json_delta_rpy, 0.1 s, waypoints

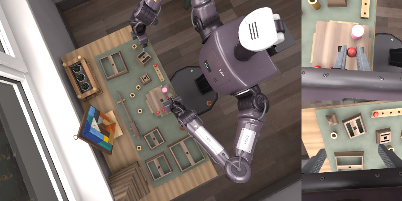R 376 -348 263, 0 0 -100, 0 100 0, 110. L 366 7 133, 0 -53 -85, -100 0 0, 20. Base. Camera 520 84 1191, -5 -11 -99, -90 44 0

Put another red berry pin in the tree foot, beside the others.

{"right": {"position": {"x": -0.1, "y": -0.4, "z": -0.3}, "rotation": {"roll": -0.1, "pitch": -0.1, "yaw": 0.0}}, "left": {"position": {"x": 7.2, "y": 40.3, "z": -8.3}, "rotation": {"roll": 0.3, "pitch": 0.2, "yaw": 0.0}, "grip": 0.10}, "base": {"forward": 0.1, "left": 0.1, "turn_left": 0.0}}
